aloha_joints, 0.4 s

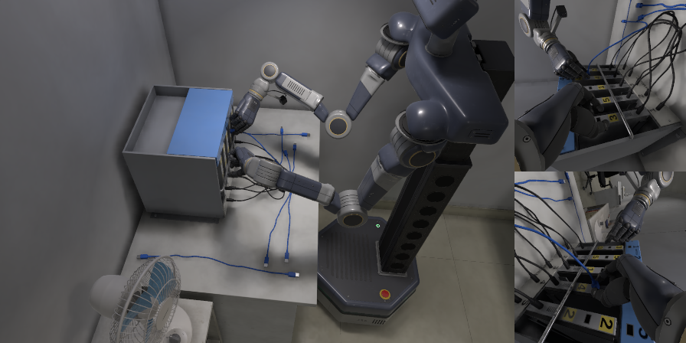R joints -34 44 51 83 18 -90 -118, 604 -63 239, 66 10 -75, -7 100 7, 1, tips 18 36 124, 19 59 126, 7 45 62, -11 43 56, -22 42 51. L joints 11 27 -8 90 48 -78 -104, 585 118 230, 71 -7 -70, 5 100 -5, 9, tips 15 -30 125, 15 -64 125, 7 -43 74, -10 -41 66, -21 -39 59. Torso joints 631. Base. Camera 391 948 1234, 8 -63 -77, -99 -11 -2
[0.195, 0.476, -0.135, 1.569, 0.838, -1.355, -1.816, 0.09, 0.015, -0.030, 0.125, 0.015, -0.064, 0.125, 0.007, -0.043, 0.074, -0.010, -0.041, 0.066, -0.021, -0.039, 0.059, -0.598, 0.766, 0.894, 1.451, 0.323, -1.574, -2.064, 0.01, 0.018, 0.036, 0.124, 0.019, 0.059, 0.126, 0.007, 0.045, 0.062, -0.011, 0.043, 0.056, -0.022, 0.042, 0.051, 0.631, 0.000, 0.000, 0.000]

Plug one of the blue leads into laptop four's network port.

[0.195, 0.480, -0.135, 1.570, 0.838, -1.359, -1.811, 0.09, 0.015, -0.029, 0.125, 0.015, -0.064, 0.125, 0.006, -0.043, 0.074, -0.010, -0.041, 0.065, -0.021, -0.039, 0.059, -0.593, 0.770, 0.893, 1.436, 0.323, -1.555, -2.072, 0.00, 0.017, 0.056, 0.116, 0.020, 0.036, 0.117, 0.007, 0.045, 0.063, -0.010, 0.043, 0.056, -0.021, 0.042, 0.051, 0.631, 0.000, 0.000, 0.000]
